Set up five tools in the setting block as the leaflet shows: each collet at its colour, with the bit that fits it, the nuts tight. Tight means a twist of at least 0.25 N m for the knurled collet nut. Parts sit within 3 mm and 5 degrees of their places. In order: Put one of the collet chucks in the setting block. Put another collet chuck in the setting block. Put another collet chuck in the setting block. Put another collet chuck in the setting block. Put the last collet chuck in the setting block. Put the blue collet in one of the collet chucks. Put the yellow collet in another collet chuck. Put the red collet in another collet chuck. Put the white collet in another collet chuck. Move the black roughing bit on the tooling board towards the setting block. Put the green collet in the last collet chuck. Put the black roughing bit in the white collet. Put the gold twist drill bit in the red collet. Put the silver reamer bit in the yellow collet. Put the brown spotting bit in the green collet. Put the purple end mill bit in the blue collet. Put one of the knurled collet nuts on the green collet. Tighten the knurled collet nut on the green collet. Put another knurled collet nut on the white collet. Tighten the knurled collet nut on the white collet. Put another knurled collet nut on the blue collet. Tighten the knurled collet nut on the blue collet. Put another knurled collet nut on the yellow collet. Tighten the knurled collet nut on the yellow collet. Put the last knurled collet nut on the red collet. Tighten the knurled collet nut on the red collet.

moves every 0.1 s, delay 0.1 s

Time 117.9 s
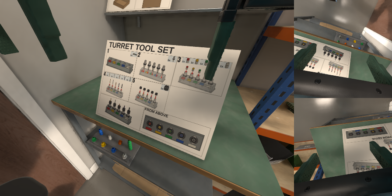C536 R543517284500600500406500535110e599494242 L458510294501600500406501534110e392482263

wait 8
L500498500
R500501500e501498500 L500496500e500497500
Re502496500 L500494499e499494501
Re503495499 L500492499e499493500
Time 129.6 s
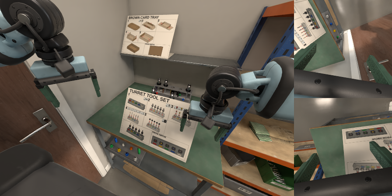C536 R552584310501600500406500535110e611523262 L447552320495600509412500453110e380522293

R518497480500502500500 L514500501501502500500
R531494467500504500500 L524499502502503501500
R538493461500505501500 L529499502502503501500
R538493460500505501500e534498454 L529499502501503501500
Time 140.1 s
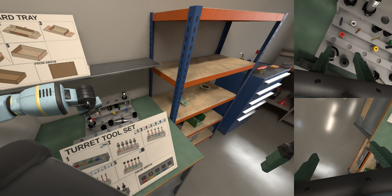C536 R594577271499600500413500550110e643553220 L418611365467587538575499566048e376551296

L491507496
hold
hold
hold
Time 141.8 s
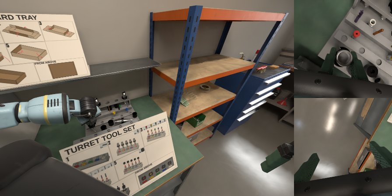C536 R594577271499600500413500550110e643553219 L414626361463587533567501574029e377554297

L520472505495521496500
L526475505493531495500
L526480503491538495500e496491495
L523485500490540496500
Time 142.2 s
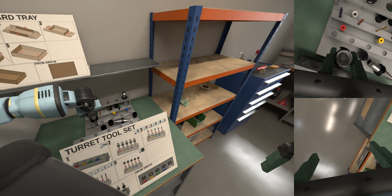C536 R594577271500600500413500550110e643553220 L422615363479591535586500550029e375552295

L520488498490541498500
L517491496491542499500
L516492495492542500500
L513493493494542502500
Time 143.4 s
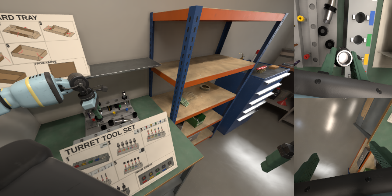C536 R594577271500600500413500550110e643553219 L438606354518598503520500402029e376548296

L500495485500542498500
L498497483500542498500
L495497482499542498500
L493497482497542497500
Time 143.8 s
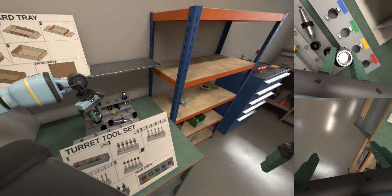C536 R594577271500600500413500550110e643553220 L438605347518598492457500410029e375549295

L491497481496542496500
L488497480494542496500
L484497479493542497500
L479497478491541497500
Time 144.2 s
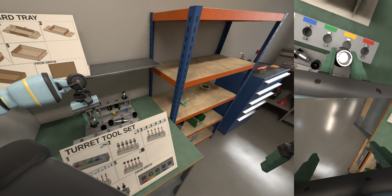C536 R594577271500600500413500550110e643553220 L434604339513596475412500453029e375549295

L475497478489540498500e500497500
L472498480489535500500
L472500483491529501500
L477506488493520502500
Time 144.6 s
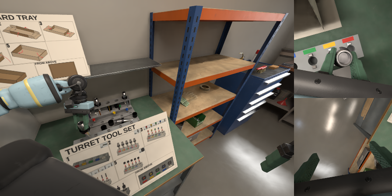C536 R594577271500600500413500550110e643553220 L424603329496590458400500509029e375549295

L485508493495512502500
L493506497
L498501499499501500500
hold
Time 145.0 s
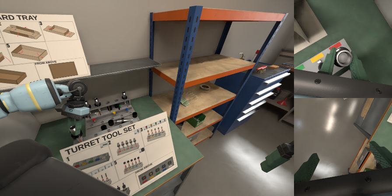C536 R594577271500600500413500550110e643553219 L416607326485587452405500530029e374550294

hold
L499512500500498500500
L497525500500496500500
L498533500
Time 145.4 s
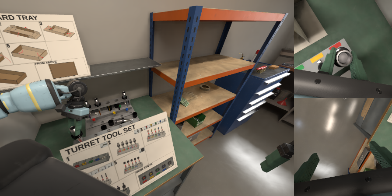C536 R594577271500600500413500550110e643553220 L416609326486587452404500529029e374550294

L500534501
L501526501
L500516500
L501509500
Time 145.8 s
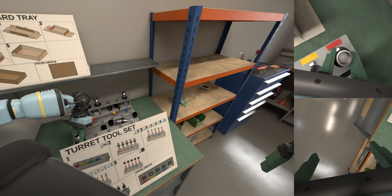C536 R594577271500600500413500550110e643553219 L415623325487586452404500527029e376553295

L502507500
L502504500500499499500
hold
hold
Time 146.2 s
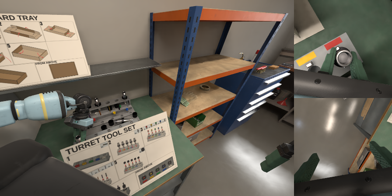C536 R594577271500600500413500550110e643553220 L415626326486587452404499527029e376554296

hold
L502501500
L502501500500499499515
L502500500
hold
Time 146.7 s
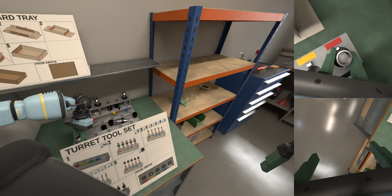C536 R594577271499600500413500550110e643553220 L415626326486587452404500526036e376554296

hold
L500497499
L500487499
L500475500
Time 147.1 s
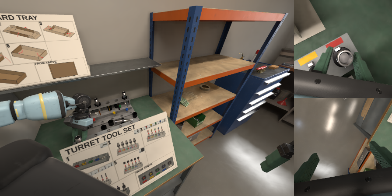C536 R594577271500600500413500550110e643553220 L416624325487586451403500526044e376554295

L501474500
L503478501501499500497
L510482503502494500500
L518485507503488500500
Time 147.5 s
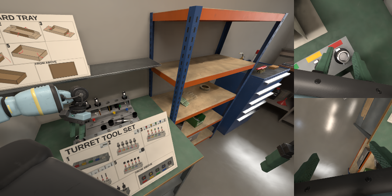C536 R594577271500600500413500550110e643553220 L417614326488587452403500524041e374552294

L528489512506479499500
L534494516509469500500e503495504
L533498517510463501500e501496501
L529501517510460502500e499498499
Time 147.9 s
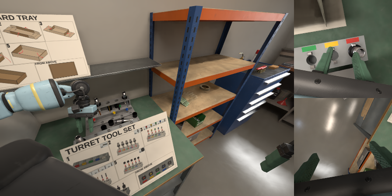C536 R594577271500600500413500550110e643553220 L429610332504592461401499487041e376551296

L525505517509458503500e498499498
L521505516509457504500
L518505515507457505500
L515506513505457506500
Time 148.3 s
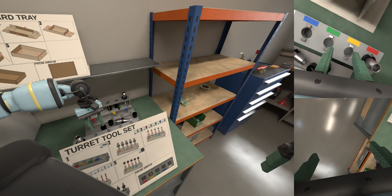C536 R594577271500600500413500550110e643553220 L440611339517597482428500431041e375550295

L512506512504457506500
L510505511503457506500
L508506508501457505500
L507506507500457505500
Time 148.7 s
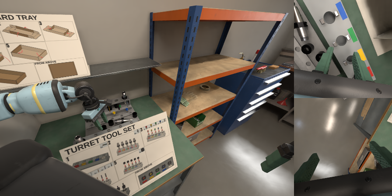C536 R594577271500600500413500550110e643553220 L445614344515599497485500401041e376550297

L505505507500457505500e508498509
L504505506499457505500e510497511
L503506506498457505500
L502508505496457505500
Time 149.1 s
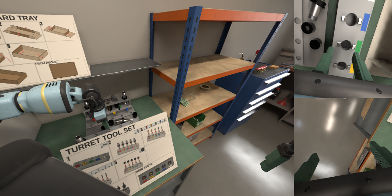C536 R594577271500600500413500550110e643553220 L447617347507600504548500412041e380550301

L502506505495457505500
L502507504494458505500
L503507504493458504500
L504506504492458502500e512500511
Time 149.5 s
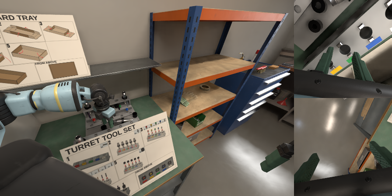C536 R594577271500600500413500550110e643553220 L448620349499600497591500458041e385552306

L504506505491458501500
L505505506491458500500
L506504506491458499500
L506504506490458497500
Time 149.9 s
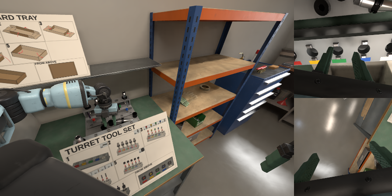C536 R594577271500600500413500550110e643553220 L450622351504599484598499522041e390553310

L507503507491459495500
L507502509491459494500
L507502511492459492500
L507502514493459490500e490502491
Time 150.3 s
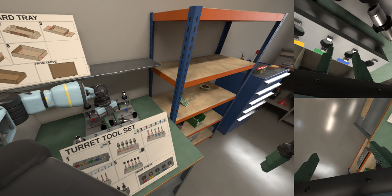C536 R594577271500600500413500550110e643553220 L453623354524595479566500575041e390555310

L507502519494459487500e489502490
L505504525495461484500e489505489
L502508532497465481500
L499512538499469479500
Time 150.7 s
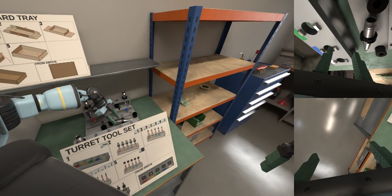C536 R594577271499600500413500550110e643553220 L456625364552585494511500599041e386557306

L497517534501479483500
L497518526502488488500
L499511514502495493500
L499504504
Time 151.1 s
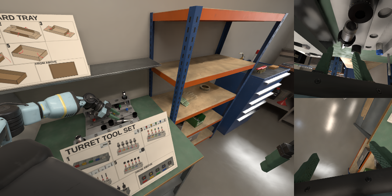C536 R594577271499600500413500550110e643553220 L454632377569571511483500599041e386563305

hold
hold
hold
hold
L500501500
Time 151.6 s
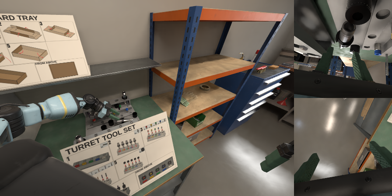C536 R594577271500600500413500550110e643553220 L454632377570571512483500599041e386564305

hold
hold
hold
L500513500
L499525500500499500500
